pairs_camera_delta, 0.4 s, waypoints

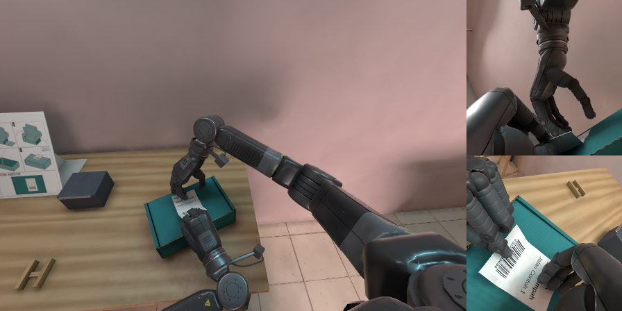R -129 114 631, 9 69 71, -87 41 -29, 40, tips 15 19 124, 21 75 125, 4 74 125, -12 75 121, -28 77 109. L -113 167 574, -50 -15 85, 26 91 31, 0, tips 15 -40 123, 17 -50 125, 6 -45 62, -10 -43 56, -22 -42 51. Base. Camera 612, 0 -73 -68

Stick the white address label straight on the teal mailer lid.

R: position x=+0 y=+12 z=+11 rotation rx=+0.2 ry=-0.4 rz=+0.7 grip=+1 thumb thumb_x=+0 thumb_y=+0 thumb_z=+0 index index_x=+0 index_y=-1 index_z=+0 ring ring_x=+0 ring_y=+0 ring_z=+0 little little_x=+0 little_y=+0 little_z=+0 | L: thumb thumb_x=+4 thumb_y=-18 thumb_z=-7 index index_x=+4 index_y=+20 index_z=-9 middle middle_x=+0 middle_y=+0 middle_z=+0 ring ring_x=+1 ring_y=+1 ring_z=+1 little little_x=+0 little_y=+0 little_z=+0 | base forward=+0 left=+0 turn_left=+0.0
